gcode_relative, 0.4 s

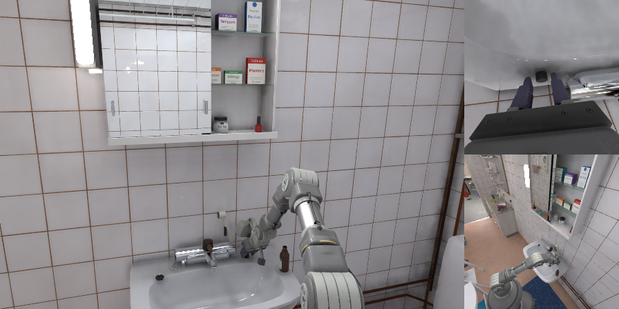R 474 -519 25, 51 -39 -77, 61 79 0, 38. Camera -65 647 784, 46 -86 -24, -88 -47 2

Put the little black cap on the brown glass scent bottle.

G91 G1 X0.5 Y-1.4 Z-2.0 A0.0 B0.0 C0.0 S0.0
